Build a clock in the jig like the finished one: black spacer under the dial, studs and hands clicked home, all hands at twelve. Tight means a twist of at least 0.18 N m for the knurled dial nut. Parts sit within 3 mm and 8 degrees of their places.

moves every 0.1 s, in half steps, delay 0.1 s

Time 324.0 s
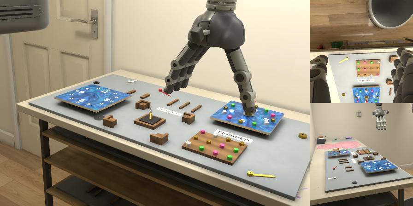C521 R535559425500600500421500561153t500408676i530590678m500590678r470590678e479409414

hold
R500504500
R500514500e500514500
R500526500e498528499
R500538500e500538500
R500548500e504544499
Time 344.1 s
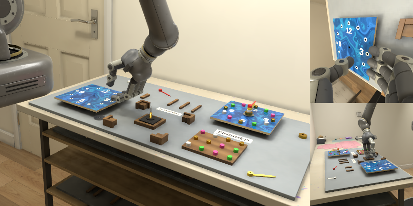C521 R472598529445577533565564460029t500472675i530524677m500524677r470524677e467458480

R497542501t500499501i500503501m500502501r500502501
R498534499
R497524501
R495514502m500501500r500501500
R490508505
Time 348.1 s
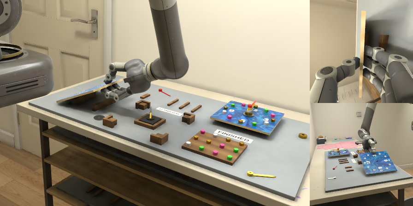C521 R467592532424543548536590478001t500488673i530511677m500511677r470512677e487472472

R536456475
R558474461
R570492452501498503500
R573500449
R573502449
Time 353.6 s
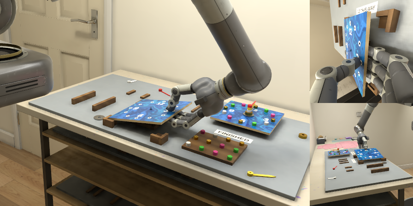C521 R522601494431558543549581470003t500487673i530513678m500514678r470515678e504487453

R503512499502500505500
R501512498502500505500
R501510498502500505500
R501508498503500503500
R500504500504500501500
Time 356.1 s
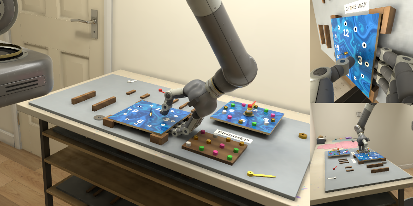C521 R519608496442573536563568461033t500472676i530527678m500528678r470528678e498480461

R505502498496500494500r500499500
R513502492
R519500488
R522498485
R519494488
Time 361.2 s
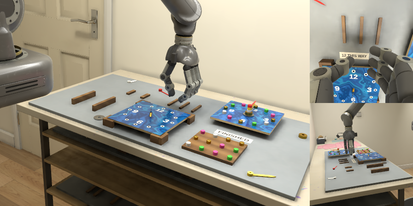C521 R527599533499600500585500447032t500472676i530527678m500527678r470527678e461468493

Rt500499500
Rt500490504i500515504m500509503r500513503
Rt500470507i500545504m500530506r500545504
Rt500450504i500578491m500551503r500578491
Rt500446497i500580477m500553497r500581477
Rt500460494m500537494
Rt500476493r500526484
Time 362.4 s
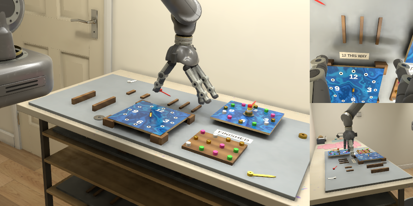C521 R527599533499600500585500447153t500408676i530625657m500589679r470624658e461468493

R477488492500504500500t500510499m500489499
R477488492500504500500t500508499m500490499
R478490490500506500500t500507499m500489499
R478490490500508500500t500506500m500488500
R470490489500510500500t500507500m500487500
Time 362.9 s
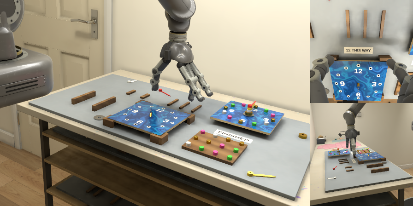C521 R521596531500600500582500443121t500424676i530625657m500569678r470623658e456462492

R464494487500514500500t500508500m500487500
R462494487500516500500t500508500m500487500
R462494487499518502500t500508499m500487500
R462494487497518501500t500509500m500487495
R462498487498518499500t500509500m500488490
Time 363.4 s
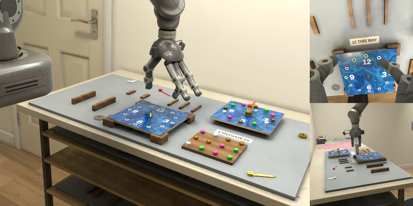C521 R511594527500600500573500431092t500434676i530625657m500550678r470623658e448457491

R462498487500518500500t500510500m500486483
R463498485500520500500t500510500m500490487
R462500487500522500500t500510500m500497493
R460500488500522500500t500511495m500498497
R460500486500520500500t500512490m500499499
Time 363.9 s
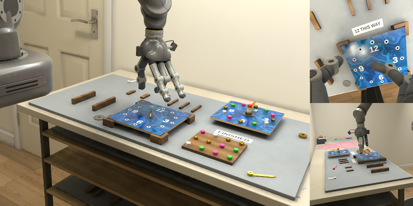C521 R501594524500600500559500420064t500446676i530625657m500533661r470623658e442453490

R463500485500520500500t500512486
R463500485499522502500t500512486
R460500486499522502500t500511495i500497502m500491497r500500499
R462500487498522499500t500497502i500499500m500499500r500502498
R462500487498522499500t500498500i500501499r500502498
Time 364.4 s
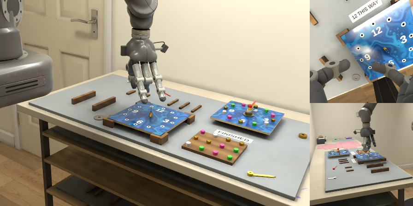C521 R490594520500600500541501409043t500465660i530624657m500531660r470623659e434449488

R462502487500522500500t500499496
R462502487500520500500t500503497i500501500m500498500
R462504487500520500500t500509498i500495505m500486494r500500499
R462504487500520500500t500500499i500499501m500501500r500503497
R462506487500518500500t500500499r500505496
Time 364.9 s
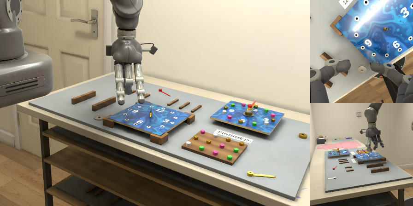C521 R479594515500600500519500402033t500468659i530623658m500524657r470620661e425446487

R463506485499518502500i500502498m500509503r500503497
R467512486499516502500i500503497r500505496
R472520490500512500500
R474526491500510500500
R475528491500510500500i500504496
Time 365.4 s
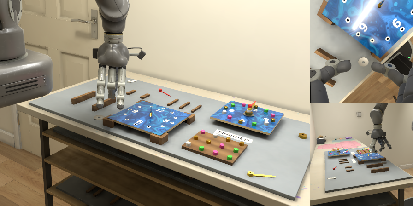C521 R470598512500600500504500400042t500466658i530622659m500532660r470624657e421447487

R474528491500510500500
R475528491500508500500
R481524493500504500500
R487522495500502500500
R489520496
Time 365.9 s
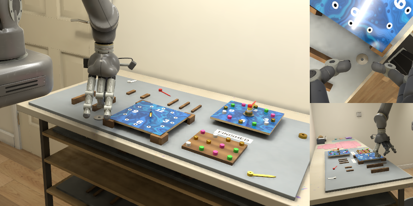C521 R464605510500600500497500400043t500466658i530622659m500532660r470625657e421449490

R491520495
R491520497
R492518497
R494510498
hold
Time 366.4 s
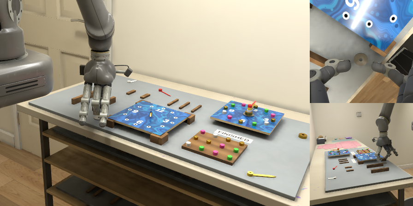C521 R461611509500600500497500400043t500466658i530622659m500532660r470625657e423452492

hold
R502500501
hold
hold
R497508501500510500500
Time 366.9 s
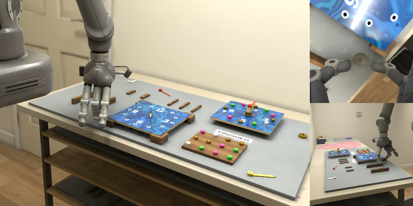C521 R461611509500600500497500400043t500466658i530622659m500532660r470625657e424452493

R495516502500518500500
R497522501500514500500
R500524500
R500518500
R500512500
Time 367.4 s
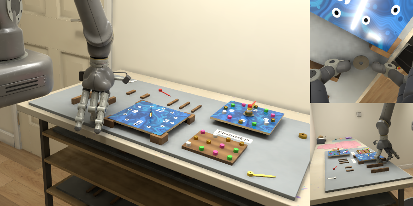C521 R460616509500600500487500401043t500466658i530622659m500532660r470625657e425455496

hold
hold
hold
Rt500509500i500503498m500493501
Rt500512500m500489501
Rm500489501
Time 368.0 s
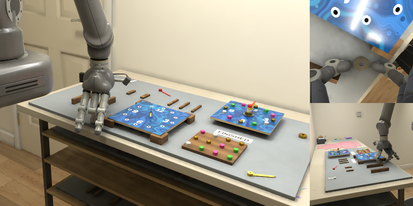C521 R460617509500600500487500401038t500469658i530623658m500530660r470625657e426456496

Rt500500499m500499500r500499501
Rt500500498i500494505m500498498r500495504
Ri500493506r500493506
R500498500t500501499i500493506m500497499r500493506
R500490500i500492506r500492506
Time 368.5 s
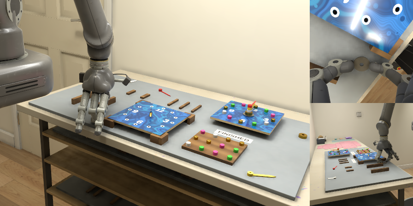C521 R460617509500600500487500401031t500473657i530619661m500526659r470620661e426456496

R500482500i500492506r500493506
R500476500t500502500i500492506
R504462499i500493504m500497499r500495503
R513442498r500499501
R524434498500478500500
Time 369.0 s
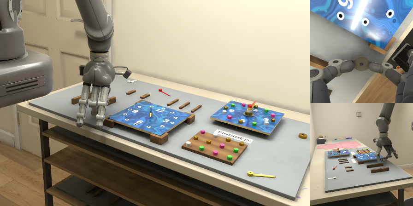C521 R461609509500600500487500401030t500473658i530608669m500526659r470610668e422452493

R529444497498442499500i500498501r500498501
R530460498498418499500r500501499
R528472499499408502500
R529480497499406502500r500499500
R529486497500406500500
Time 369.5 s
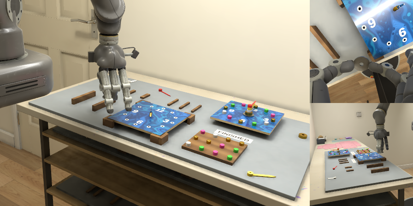C521 R469597509500600500551500414030t500473658i530605671m500526659r470612667e425443482

R528490499500406500500
R528494499500406500500r500496502
R529496497500406500500
R527498497500406500500
R526500498500404500500
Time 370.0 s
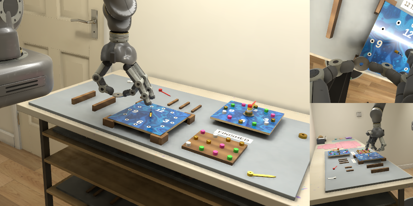C521 R477595508500600500599500489030t500473658i530605671m500526659r470606670e438440476

R526500498500404500500
R527500497500406500500
R527500497500406500500
R526500498500406500500
R526500498500406500500
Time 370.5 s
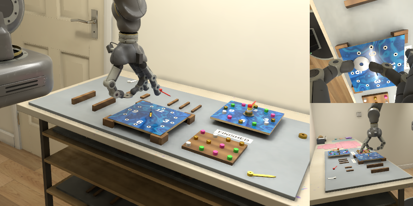C521 R484595508500600500568500573030t500473658i530605671m500526659r470606670e449441470

R527500497500404500500
R529500497500404500500
R530500498500406500500
R530502498500406500500
R533504497500406500500
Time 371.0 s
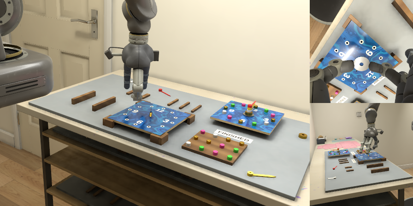C521 R492595507500600500481500598030t500473658i530605671m500526659r470606670e461442463

R535506497500406500500
R537512496500414500500
R541520497500432500500
R533522497500458500500
R515516499500482500500
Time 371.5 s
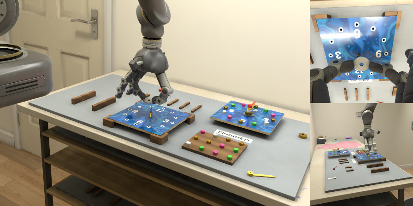C521 R502599506500600500418500557030t500473658i530605671m500526659r470606670e474448457

R502508501
R498504499
hold
hold
hold
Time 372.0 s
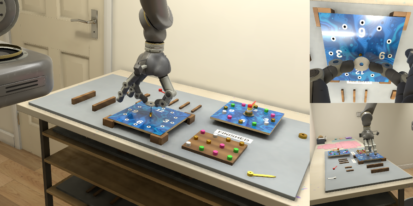C521 R503600506500600500416500553030t500473658i530605671m500526659r470606670e476450457

R499508496
R500518494500498500500
R499522496
R501524498
R498526499
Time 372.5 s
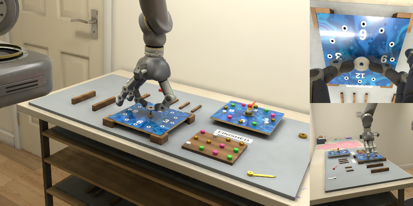C521 R503604505500600500415500553030t500473658i530605671m500526659r470606670e477451458

R500524500
R500520500501500498500
R498518499t500503499m500497500
R500512500r500499501
hold
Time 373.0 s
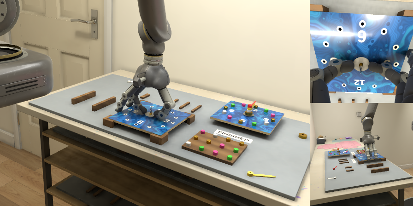C521 R503610505500600500415500553029t500473658i530607670m500525660r470607670e480455461

hold
Rt500502499i500498501m500498499r500498501
Rt500501500i500499500m500499500r500499500
Rt500499500i500499500m500501500r500500499
Rt500497500i500500501m500502500r500501500
Rt500496500i500500501m500504500r500500501
Rt500495500m500505500r500499501
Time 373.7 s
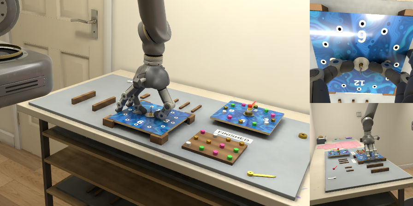C521 R503610505500600500415500553030t500472658i530608669m500526660r470608669e480455462

Rt500495500i500499500m500505500
Ri500500499m500504500r500500499
Rt500498500m500503500r500499500
Ri500499500
R501498498r500499501
